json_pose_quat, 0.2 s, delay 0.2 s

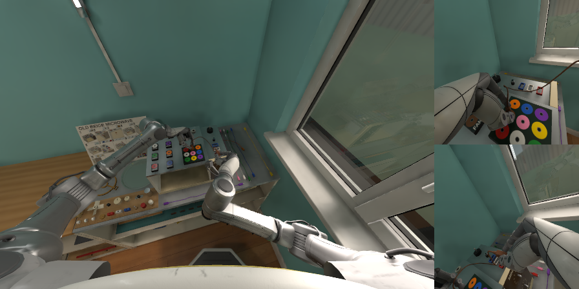R 526 -11 1117, 75 43 -50, 50 -87 0, 1, tips 16 37 134, 18 61 135, 7 49 69, -11 46 61. L 650 141 1040, -20 -41 -89, -86 50 -4, 4, tips 16 -35 134, 17 -61 135, 7 -49 68, -11 -47 60. Base. Head 0 49. Camera 133 2 1636, 66 0 -75, 0 -100 0
{"right": {"position": [0.526, -0.011, 1.117], "rotation": [0.127, -0.838, -0.223, -0.481], "gripper": 0.001, "thumb": [0.016, 0.037, 0.134], "index": [0.018, 0.061, 0.135], "middle": [0.007, 0.049, 0.069], "ring": [-0.011, 0.046, 0.061]}, "left": {"position": [0.650, 0.141, 1.040], "rotation": [0.195, 0.481, -0.844, 0.134], "gripper": 0.004, "thumb": [0.016, -0.035, 0.134], "index": [0.017, -0.061, 0.135], "middle": [0.007, -0.049, 0.068], "ring": [-0.011, -0.047, 0.060]}, "base": [0.000, 0.000, 0.000], "head": [0.001, 0.850]}

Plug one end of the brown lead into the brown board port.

{"right": {"rotation": [0.125, -0.835, -0.224, -0.486], "gripper": 0.000, "thumb": [0.013, 0.046, 0.132], "index": [0.019, 0.053, 0.133], "middle": [0.007, 0.048, 0.068]}, "left": {"position": [0.650, 0.141, 1.060], "gripper": 0.021, "thumb": [0.014, -0.023, 0.134], "index": [0.016, -0.076, 0.135], "middle": [0.007, -0.048, 0.074], "ring": [-0.011, -0.043, 0.068]}, "head": [-0.001, 0.850]}
